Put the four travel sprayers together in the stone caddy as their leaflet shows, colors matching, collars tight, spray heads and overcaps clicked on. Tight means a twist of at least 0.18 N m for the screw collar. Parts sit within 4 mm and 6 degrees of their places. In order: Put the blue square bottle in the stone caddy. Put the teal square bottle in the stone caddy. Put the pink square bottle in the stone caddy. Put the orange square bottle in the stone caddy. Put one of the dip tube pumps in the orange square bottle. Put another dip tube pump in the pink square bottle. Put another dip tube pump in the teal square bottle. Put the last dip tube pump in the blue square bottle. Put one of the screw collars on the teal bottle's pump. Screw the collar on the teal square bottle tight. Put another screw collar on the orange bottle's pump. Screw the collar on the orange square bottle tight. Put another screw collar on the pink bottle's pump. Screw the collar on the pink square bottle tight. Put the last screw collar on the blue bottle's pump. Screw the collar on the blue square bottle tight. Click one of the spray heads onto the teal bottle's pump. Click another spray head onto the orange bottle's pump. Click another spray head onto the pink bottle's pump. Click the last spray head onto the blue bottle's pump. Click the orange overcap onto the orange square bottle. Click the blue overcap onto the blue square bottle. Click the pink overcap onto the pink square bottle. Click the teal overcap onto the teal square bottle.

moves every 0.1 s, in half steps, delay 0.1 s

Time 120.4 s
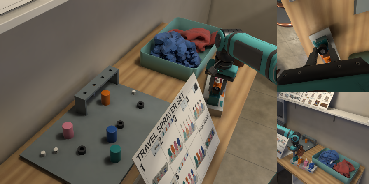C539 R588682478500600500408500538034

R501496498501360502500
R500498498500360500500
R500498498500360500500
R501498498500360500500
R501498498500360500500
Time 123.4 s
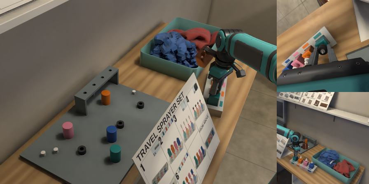C539 R588682477500600500423499436028

R501498498500642500500
R501498498501640498500
R500498498500640498500
R500498498500640498500
R500498498500640500500
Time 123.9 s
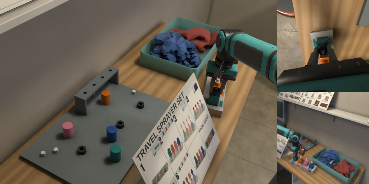C539 R588682478500600500405500532028

R501498497500640500500
R500498497500640500500
R501498499499642499500
R501498498498642499500
R501498498498642499500
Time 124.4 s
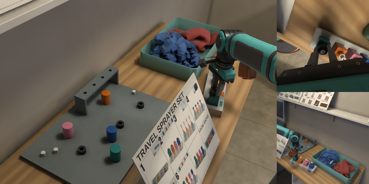C539 R588682478500600500478500597028

R500498498500640500500
R500498498500640500500
R499498498500640500500
R501500497500640500500
R500500497500624500500
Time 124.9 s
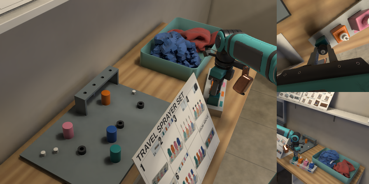C539 R588683478500600500571500570028

R501498498500582500500
R501498498499540502500
hold
hold
hold
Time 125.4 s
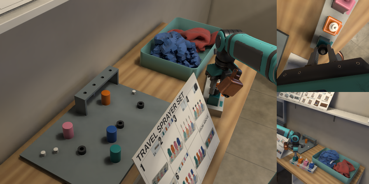C539 R588683478500600500595500531028

R501498498500456500510
R501498498502410501507
R501498498502374501500
R499498497500362500500
R500498497500360500500
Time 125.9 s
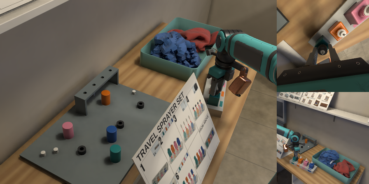C539 R588683478500600500569500572035

R499498498500360500500
R501498497502360499500
R501496498502360500500
R500496498502360500500
R500496498500360500500
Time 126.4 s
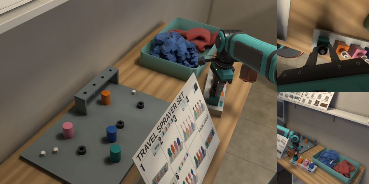C539 R588683478500600500475500597035

R501498498500358500500
R501498498500358500500
R500498497501360501500
R501498497501360502500
R501498497501360502500
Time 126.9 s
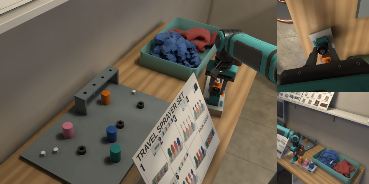C539 R588683478500600500404500529035

R502498498500360500500
R500498498500360500500
R500498498502360500500
R501498498502358501500
R501498498502358501500
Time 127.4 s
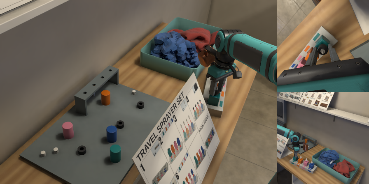C539 R588683478500600500425500434035

R500496497500360500500
R501496497498360501500
R499496498498360501500
R500498498500360500500
R500498498500360500500
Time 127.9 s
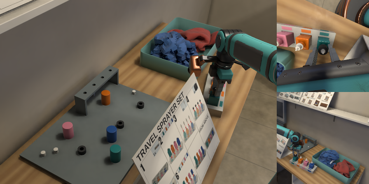C539 R588683478500600500517500401035

R501498498500360500500
R501498498500358500500
R501498498500358500500
R500498497500380500500
R501498497500422500500
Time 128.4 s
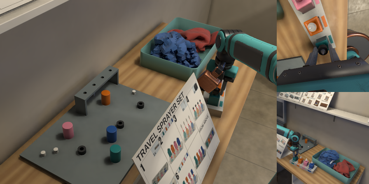C539 R588683478500600500593500463035

R499498498500484500487
R500498498500552500500
R500498498500604500500
R501498498500630500500
R501498497500640500493
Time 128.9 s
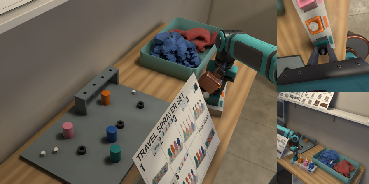C539 R588683478500600500587500451028

R500498497500640500504
R500498497500640500500
R499498497500640500500
R501498498500642500500
R500500498500642500500
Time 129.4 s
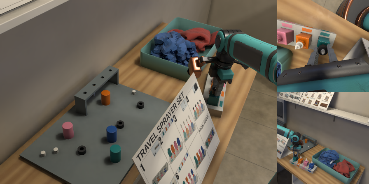C539 R588683478500600500504500400028

R500500498502642500500
R499500498502640499500
R499500498502640499500
R499498498501640502500
R501498498502640501500
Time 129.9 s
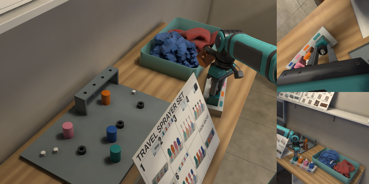C539 R588683477500600499417500444028

R501498498502640501500
R501500498501640498500
R500500498500642498500
R500500498500642498500
R500498500500642500500
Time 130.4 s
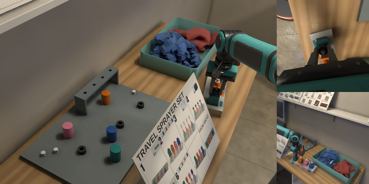C539 R588683477500600500409500541028

R502498499500640500500
R501498499500640500500
R501500498501640498500
R501500498501640498500
R500500498500640498500
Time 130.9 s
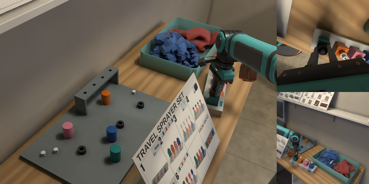C539 R588683477500600500488500599028

R500498498500642500500
R502498500500642500500
R502498499500642500500
R502498499500638500500
R501498499500604500500
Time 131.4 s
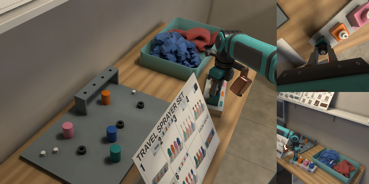C539 R588683478500600500578500562028

R501498498500560500500
hold
hold
hold
hold
R501498498500454500510
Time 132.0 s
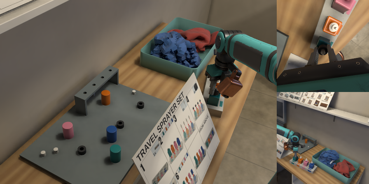C539 R588683478500600500595500531028

R501498498500410500507
R501498498500374500500
R499498497502364501500
R500498497502360501500
R500496497502360499500
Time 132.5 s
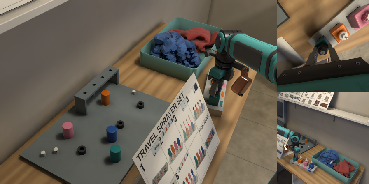C539 R588683478500600500562501579035

R501496497502360499500
R501498498502360499500
R500498498500360500500
R500498498500360500500
R501498498500360500500
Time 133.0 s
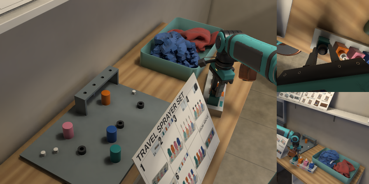C539 R588683478500600500466500594035

R502498497502360501500
R500498497501360501500
R501496497501360502500
R499496498500360500500
R502498498502360500500
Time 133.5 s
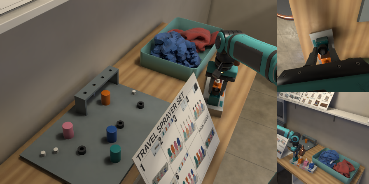C539 R588683478500600500402500520035

R500498498502360500500
R501498496502360500500
R501498498500360500500
R501498498500360500500
R501498499499360501500
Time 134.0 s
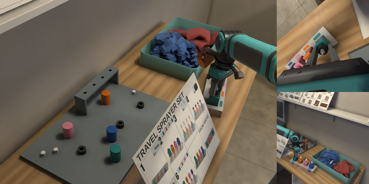C539 R588683477500600500431500427035

R501498497498362501500
R501498497500362500500
R500498498500360500500
R500496498500360500500
R500496498500360500500
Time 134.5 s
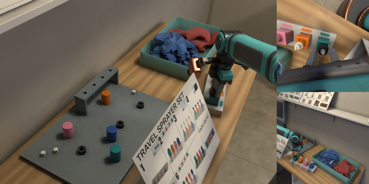C539 R588683478500600500525500403035

R501498498500388500500
R500498497500432500487
R500498497500500500500
R499498498500564500500
R500498497500610500500
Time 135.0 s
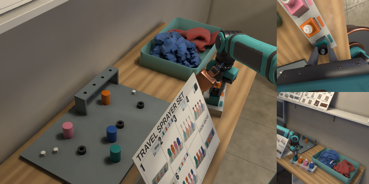C539 R588683477500600500580500440028

R501498499500632500493
R501498498500638500504
R501498498500640500500
R500498498500640500500
R500498498502640500500
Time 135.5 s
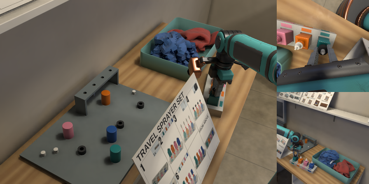C539 R588683478500600499504499400028

R500498498502640500500
R499498498502640499500
R501498497502640499500
R501498499500640500500
R501498498500640500500
